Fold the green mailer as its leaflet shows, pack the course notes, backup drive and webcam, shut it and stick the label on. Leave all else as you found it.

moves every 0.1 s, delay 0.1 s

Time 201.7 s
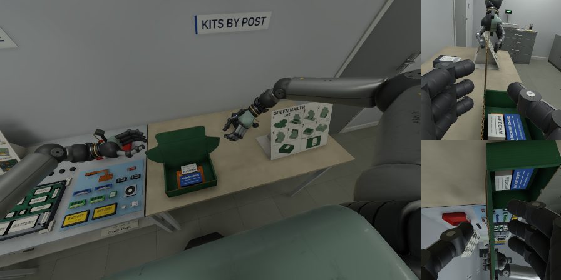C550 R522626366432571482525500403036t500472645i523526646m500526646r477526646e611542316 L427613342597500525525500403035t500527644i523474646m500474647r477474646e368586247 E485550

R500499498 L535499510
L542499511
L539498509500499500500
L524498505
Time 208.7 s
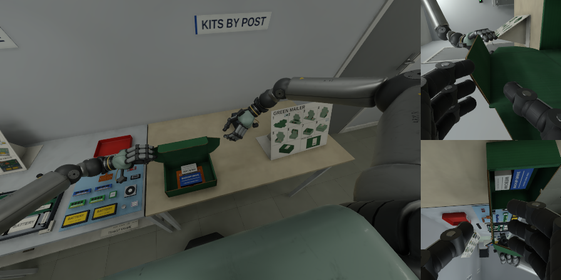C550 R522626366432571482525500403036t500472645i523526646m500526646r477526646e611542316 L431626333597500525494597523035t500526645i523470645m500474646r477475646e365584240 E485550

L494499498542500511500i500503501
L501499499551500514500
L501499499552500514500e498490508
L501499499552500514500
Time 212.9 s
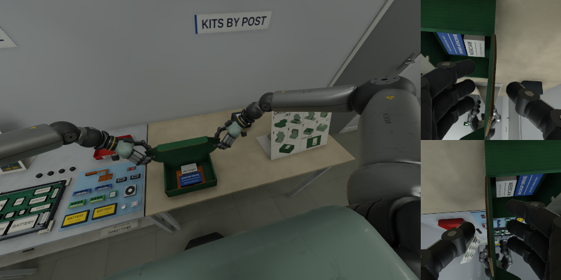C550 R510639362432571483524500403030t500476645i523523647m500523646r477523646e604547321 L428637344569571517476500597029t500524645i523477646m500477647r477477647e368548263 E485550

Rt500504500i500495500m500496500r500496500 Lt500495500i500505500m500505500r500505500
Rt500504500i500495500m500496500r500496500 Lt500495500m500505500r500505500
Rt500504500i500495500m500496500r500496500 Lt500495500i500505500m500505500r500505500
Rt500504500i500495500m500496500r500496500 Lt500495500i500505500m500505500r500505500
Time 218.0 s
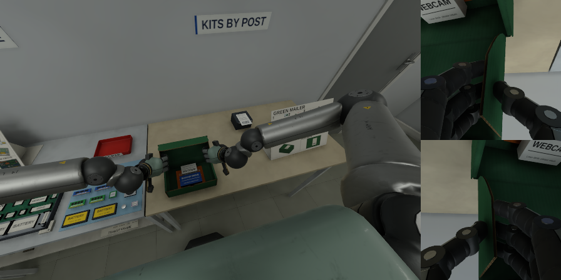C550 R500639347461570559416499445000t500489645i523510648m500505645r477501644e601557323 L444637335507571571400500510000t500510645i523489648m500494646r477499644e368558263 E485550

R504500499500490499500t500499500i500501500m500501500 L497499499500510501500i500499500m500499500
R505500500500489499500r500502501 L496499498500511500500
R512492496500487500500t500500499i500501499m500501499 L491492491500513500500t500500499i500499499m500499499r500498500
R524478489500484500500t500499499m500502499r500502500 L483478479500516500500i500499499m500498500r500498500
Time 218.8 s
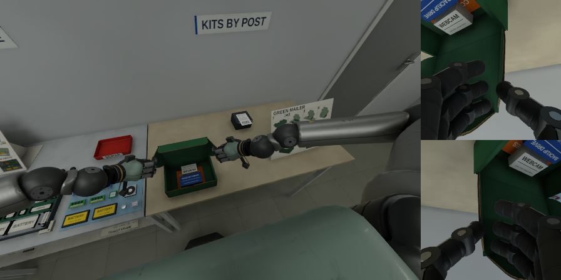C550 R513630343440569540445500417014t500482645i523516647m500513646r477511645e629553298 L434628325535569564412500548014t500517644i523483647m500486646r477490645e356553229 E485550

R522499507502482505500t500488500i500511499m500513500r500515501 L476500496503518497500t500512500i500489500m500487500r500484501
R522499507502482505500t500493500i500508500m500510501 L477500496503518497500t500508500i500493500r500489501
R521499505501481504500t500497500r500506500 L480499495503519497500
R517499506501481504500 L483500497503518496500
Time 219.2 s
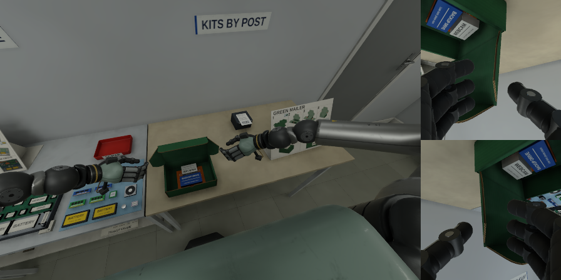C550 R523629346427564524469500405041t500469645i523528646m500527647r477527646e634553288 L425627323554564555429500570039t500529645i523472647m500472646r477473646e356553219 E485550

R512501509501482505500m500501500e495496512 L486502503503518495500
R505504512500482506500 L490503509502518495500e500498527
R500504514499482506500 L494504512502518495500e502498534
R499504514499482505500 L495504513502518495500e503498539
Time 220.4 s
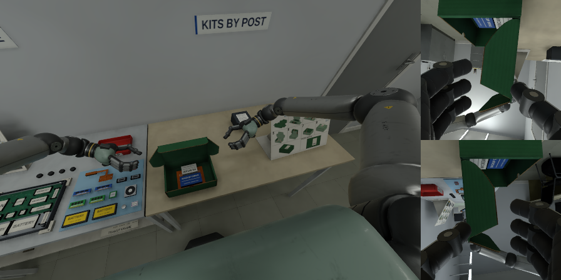C550 R522634360422542453552499414042t500469645i523529647m500529647r477529646e600555323 L418632336591541495505501600042t500531645i523472647m500471646r477472647e371556267 E485550

R484505507497483504500 L512505514499518494500
R482504507497482504500 L514505514499518494500
R486503504497486503500 L512503510500513496500
R493500500 L506501503500506498500
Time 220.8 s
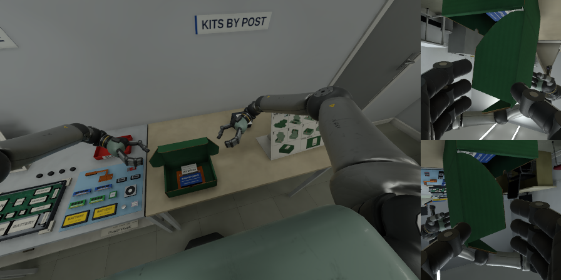C550 R516636363433535434570499428042t500469645i523529647m500529647r477529646e577562332 L423634341590535473529501596042t500531645i523472647m500471646r477472647e389564285 E485550

R499498497500499501500
hold
R501499498
hold
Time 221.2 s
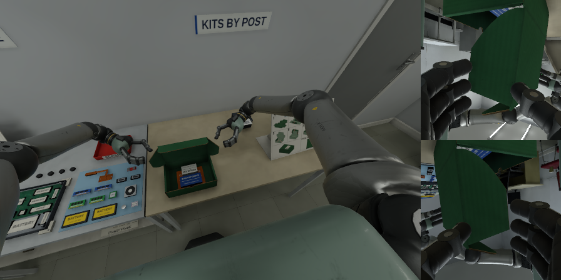C550 R516636363434534432572500430042t500469645i523529647m500529647r477529646e576563332 L423634342589534470531500595042t500531645i523472647m500471646r477472647e390565287 E485550

hold
hold
L501498497
hold
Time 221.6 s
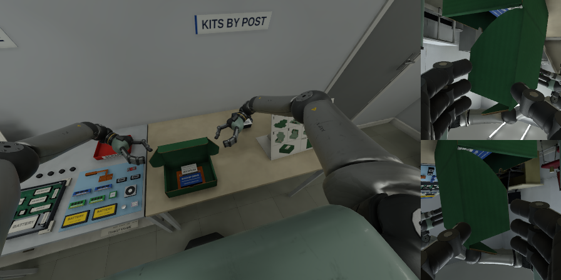C550 R515636363434534432572500430042t500469645i523529647m500529647r477529646e576563332 L423634341589534470531501595042t500531645i523472647m500471646r477472647e390564286 E485550

hold
hold
hold
R488499495 L512499500
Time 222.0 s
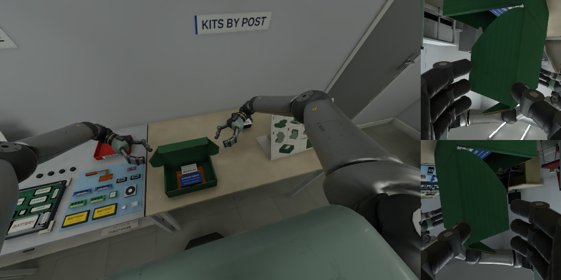C550 R515636363434534433572500430042t500469645i523529647m500529647r477529646e576563332 L424634341589534471531501595042t500531645i523472647m500471646r477472647e390564286 E485550

R476499490501499500500 L524499500501500500500
R472498487502499500500 L529498499502500501500
R474499485503500501500 L527499497503499501500
R475499482504500501500 L528499496505499501500
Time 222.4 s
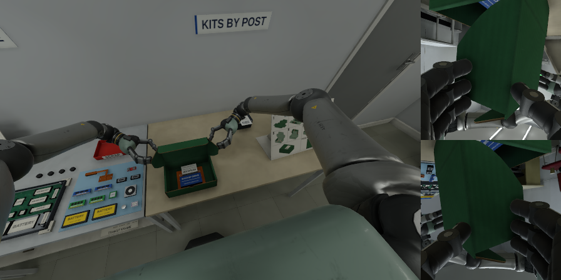C550 R505636358435535433572502431042t500469645i523529647m500529647r477529646e575561332 L434634342589535472531498595042t500531645i523472647m500471646r477471647e389562285 E485550

R478500481507500502500 L527500494507500502500
R487503482512501503500 L519503490511500503500
R499508482515501504500 L509507485515500504500
R503508482517500504500 L505508482518500505500
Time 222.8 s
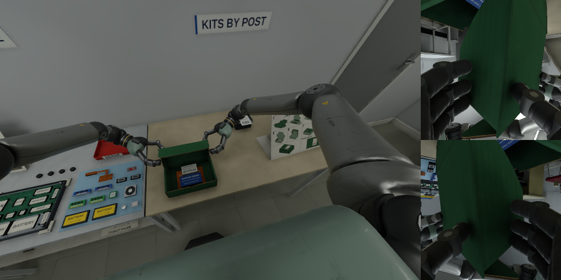C550 R499638351433542439572516432042t500469645i523529647m500529647r477530646e582556331 L442636338588542478531485594042t500531645i523472647m500471646r477470647e382557281 E485550

R504508483518500504500 L505508483518500505500
R504508483519501505500 L504508483518500505500
R504509483518501505500r500498500e525497490 L503509484518500505500r500503499
R504509484518500504500e523503489 L504509484518500504500e483501478
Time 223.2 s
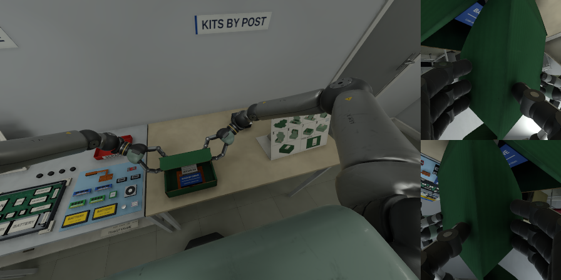C550 R501642345429552452569538439043t500469645i523529647m500529647r477530646e593552327 L444641332584553491533462586043t500532645i523472647m500471646r477470647e374552272 E485550

R503510485518500504500r500497501e523506489 L504509484518500504500t500498500e484506476
R503511485517500504500e521508488 L503510485517500505500t500498501e486508476
R503512485517500504500t500502500e521510487 L503511486517500505500r500503500e488509478
R503513486518500505500e520513486 L503511486518500504500e488510478
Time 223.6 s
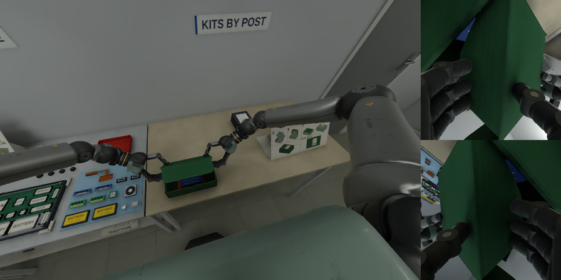C550 R502647339426559467567557452043t500468645i523529647m500529647r477529647e604554321 L445645326581559506537443573043t500532645i523472647m500471646r477470646e367555262 E485550

R503511487517500504500r500498499e518513486 L503511488517500504500t500498500e490509481
R502507492510500502500 L502506492510499503500r500503500e495506490
R500502496503500501500t500503500 L501502497503499501500t500498499
hold
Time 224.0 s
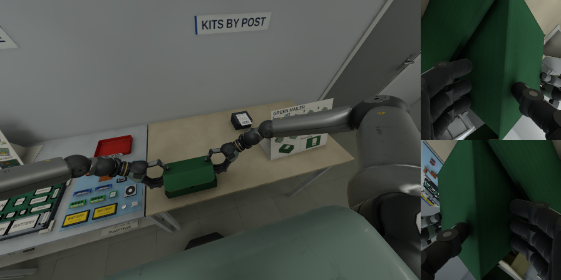C550 R503651337424560477564567463043t500468645i523529647m500529647r477529647e609558318 L446649324578561516539433564042t500531646i523472647m500471646r477471647e364557256 E485550

Lt500498499
R503498501t500501500i500502500m500502500r500499499
R516488509500501499500t500496500i500505500m500505500r500504499
R528478517499503497500t500492500i500509500m500509500r500508499
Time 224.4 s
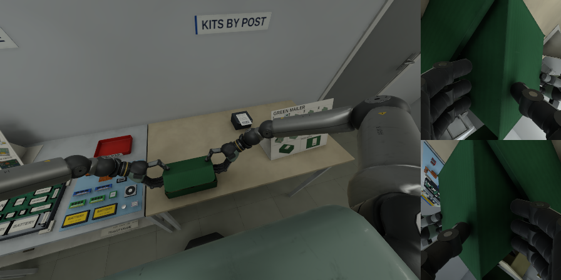C550 R507648339424561477565566462047t500468645i523532647m500532647r477531646e611557316 L446649324578560516539433564042t500531645i523472647m500471646r477471647e364557256 E485550

R521474514497506493500t500488500i500511500m500511500r500512500
R507477505495508488500t500487500i500512500m500512500r500513501
R496479500495510486500t500487500i500512500m500512500r500512501
R491480498495510485500t500487500i500512500m500512500r500512500
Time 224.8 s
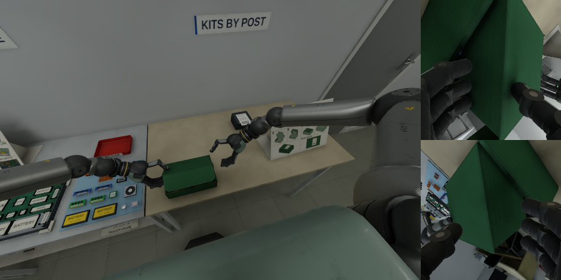C550 R510638342433572482569551449074t500454645i523545647m500545647r477545647e614549314 L446649324578560516539433564042t500531645i523472647m500471646r477471647e364557256 E485550

R491481497495510485500t500487500i500512500m500512500r500511500
R491481497495510486500t500489500i500510500m500510500r500510500
R492483497494511486500 Lr500502499
R490485496494511485500
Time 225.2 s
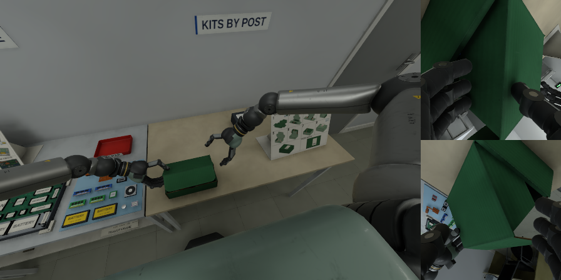C550 R507631342448584485568531434096t500443645i523556647m500556647r477556647e608542318 L446649324578560516539433564042t500531645i523472647m500471646r477472646e364557256 E485550

R487490493495510485500e470479517
R485495491495510485500e465481518
R483499490494510486500
R482501490494511486500 Lr500501500
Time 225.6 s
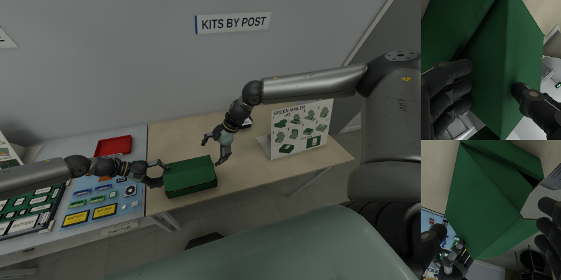C550 R501629339463591485563513424097t500442645i523557647m500557647r477557647e595534325 L446649324578560516539433564042t500531645i523472647m500471646r477471646e364557256 E485550

R482502489495511485500
R482502489495510485500
R482502489495510486500
R483502489495511486500 Lt500497500
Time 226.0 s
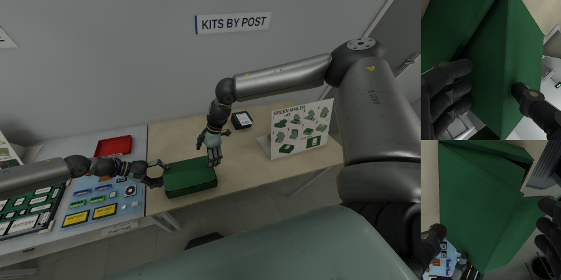C550 R493631334481596482551494414098t500442645i523557647m500557647r477557647e576531331 L446649324578560516539433564042t500531645i523472647m500471646r477471646e364557256 E485550

R483502489495511486500
R483502489495510486500
R482503489494510486500
R482506490495510486500
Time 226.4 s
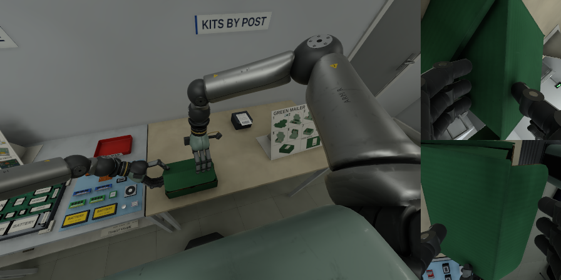C550 R485632329500597474531475408098t500442645i523557647m500557647r477557647e555531333 L446649324578560516539433564042t500531645i523472647m500471646r477471646e365557256 E485550

R483521492496507489500 Lt500497499r500501501
R486534493498505493500
R492525496
R499509498500501500500
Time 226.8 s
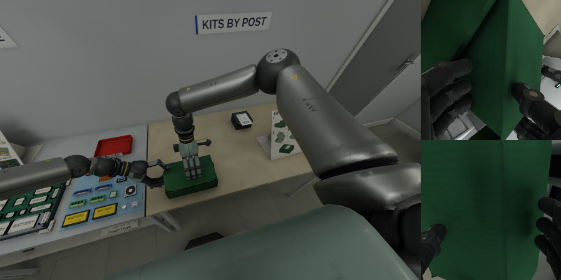C550 R480643326508595471523470407098t500442645i523557647m500557647r477557647e541539333 L446649323578560516538433564042t500531645i523472647m500471646r477471647e365557256 E485550

hold
hold
hold
Lr500501499
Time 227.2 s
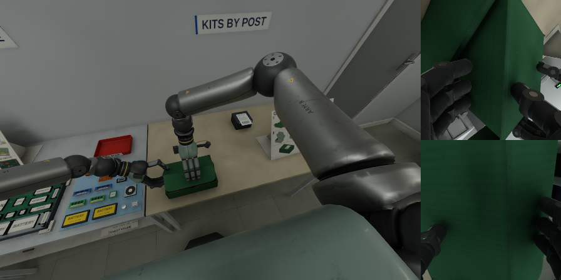C550 R480643326507595471523470407098t500442645i523557647m500557647r477557647e541539333 L446649324578560516539433564042t500530645i523472647m500471646r477471647e364557256 E485550

R501498500
R502498500
hold
hold
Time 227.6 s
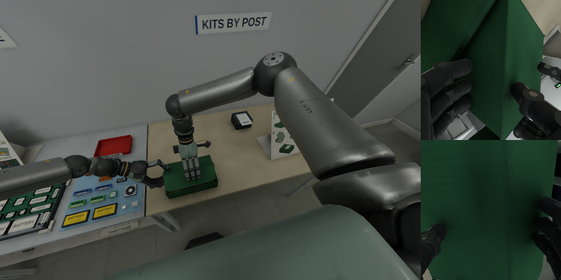C550 R480642327507595471523470407098t500442645i523557647m500557647r477557647e541539333 L446649324578560516539433564042t500530645i523472647m500471646r477470647e365557256 E485550

hold
R503507497506499501500t500504500i500498500m500498500r500498500 L483492498t500498500
R504514495511499503500t500507500i500494500m500494500r500494500 L465485496r500502500
R503514494513499503500t500510500i500501500m500501500r500501500e506500501 L457482490t500499500e490493472
R502510496513500503500t500510500 L460483484t500501500r500500501e489495471
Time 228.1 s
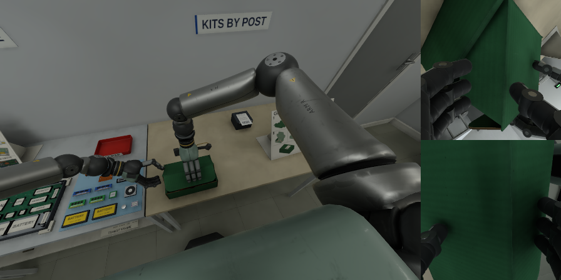C550 R480646326505598481524480405092t500445645i523554647m500555647r477555647e543539333 L436645322578560516538433564040t500529645i523472647m500471646r477472646e361554247 E485550

R502509497513500504500 L461484480500501500500t500502500r500499500
R502509497513500504500t500507500 L462484478
R502510497513500504500t500498500i500497500m500498500r500497500 L463484477e494496470
R502511497513500503500t500497500m500497500 L466485479e496498474
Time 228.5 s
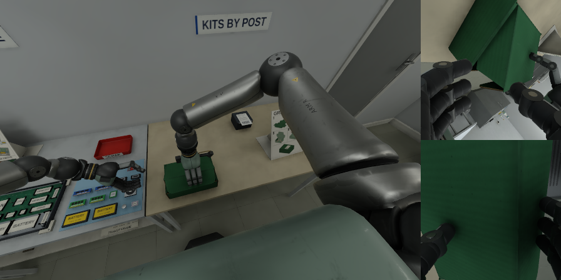C550 R481650325500600500525500403088t500453645i523558647m500558647r477558647e544540334 L419638314578560516538433563041t500530645i523472647m500471646r477471647e357551233 E485550

R502511497513500503500t500497500i500496500m500496500r500496500 L479491487
R502511497513500504500t500500501i500498500r500498500 L494497496
R502512498513500504500t500501500m500498500
R502511498513500503500t500502500i500498500r500498500
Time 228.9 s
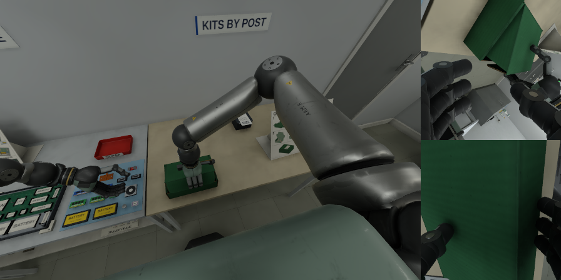C550 R481656325494597522524522406088t500450646i523556647m500556647r477556647e541543334 L411635310579560516538433563042t500531645i523472647m500471646r477471647e357551230 E485550

R502507498508500502500
R501503499503500501500
hold
hold
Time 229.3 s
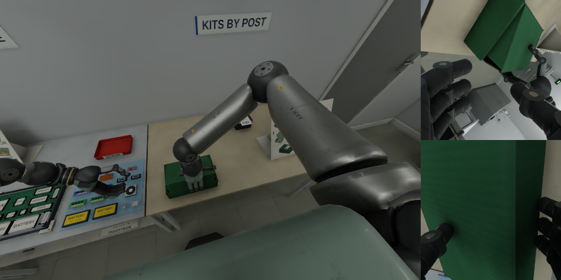C550 R481657324492596528524529407088t500450645i523555646m500556647r477556646e538544334 L411635310579560516538433563042t500531645i523472647m500471646r477471647e357551230 E485550

hold
L501499499
hold
R501500501
hold
R501499501500500500500
R501498502498500499500
R500495503495500498500t500503500m500497501r500497501
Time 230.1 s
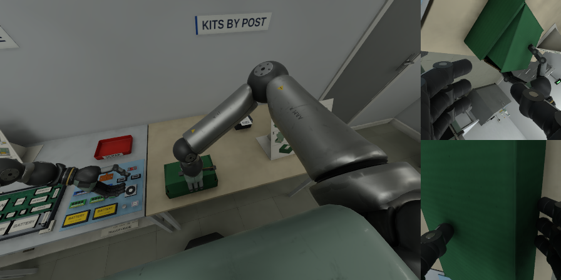C550 R481657324493596528524529407088t500450645i523555646m500556647r477556646e539544334 L411635309579560516538433563042t500531645i523472647m500471646r477471647e357551229 E485550

R500492503493500498500t500502500
R500491503492500498500t500501500m500498500r500498500
R500491503492500498500
R500492503492500498500
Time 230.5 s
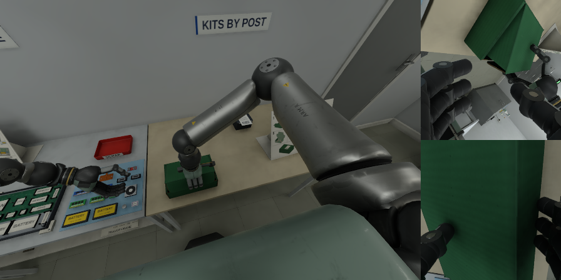C550 R481654325496598518525518405087t500451645i523555646m500555647r477555647e542541334 L411635309579560516538433563042t500531645i523472647m500471646r477471647e357551229 E485550

R500493502494500499500
Rt500499500
R501499500499500500500m500499500
Rt500498500
